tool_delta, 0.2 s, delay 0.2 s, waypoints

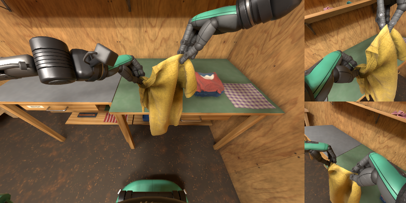R 86 130 292, -42 91 -3, -39 -15 91, 0, tips 16 40 125, 22 52 126, 3 47 125, -12 47 122, -28 49 109. L -45 218 297, 45 87 18, -26 32 -91, 0, tips 18 -49 122, 21 -64 125, 4 -50 126, -13 -52 122, -28 -54 109. Base. Head 0 40. Camera 1294, 0 74 68, 100 0 0

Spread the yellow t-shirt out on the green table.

R490501490t503532484i497480491m502492496l500500500 L509492551503513485500t501475486i498516494m501509495r500500500 B500500500
